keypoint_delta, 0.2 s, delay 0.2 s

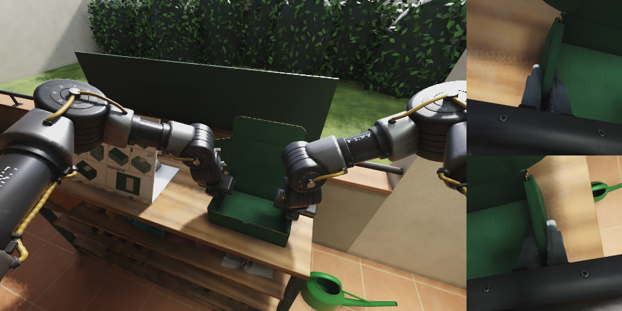R 186 546 394, 14 91 39, 94 0 -35, 9. L -40 545 475, 14 91 39, 94 0 -35, 9. Base. Head 3 39. Camera 1455, 0 63 78, 100 0 0

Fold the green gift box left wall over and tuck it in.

R482500488539500488517500484 L518500553515501484538501488 E500500
